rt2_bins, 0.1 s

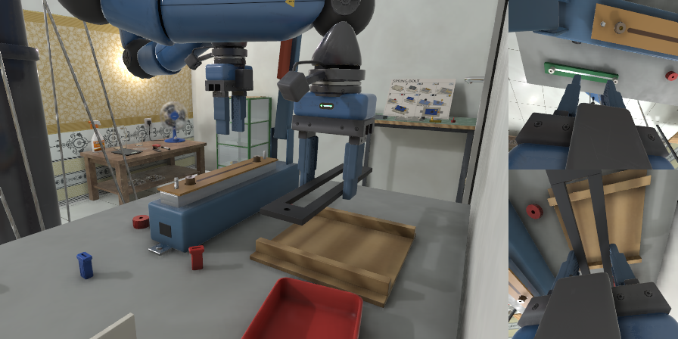R 610 -172 91, -1 0 -100, 93 -38 -1, 51. L 411 35 137, 0 0 -100, -38 -92 0, 40. Base. Camera 601 -612 224, -20 95 -25, 98 21 1

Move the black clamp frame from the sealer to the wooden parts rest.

0 133 126 118 128 128 128 138 128 128 128 128 128 128 146 128 128 128
